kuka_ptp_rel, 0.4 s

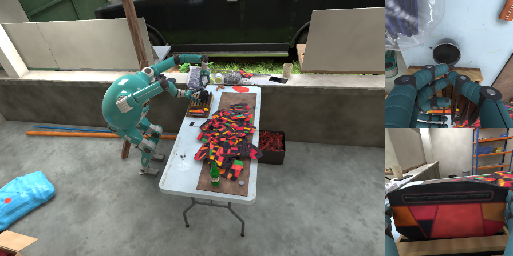R joints 146 -2 -123 84 37 -91 -128, 593 173 90, 100 2 -6, 1 -100 -5, 126, tips 0 -87 138, 12 82 141, -12 84 140. L joints 102 81 -55 78 -71 91 24, 594 324 92, 1 -34 -94, 100 1 1, 0, tips 0 6 144, 12 -9 146, -12 -9 146. Torso joints 287. Base. Camera 1077 -1576 1312, -25 71 -66, 97 23 -11

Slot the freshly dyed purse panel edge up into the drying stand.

R: PTP_REL {A1 -1.78, A2 -1.30, A3 -1.50, A4 -1.29, A5 -0.48, A6 -0.13, A7 -0.37}
L: GRIP(0.5)
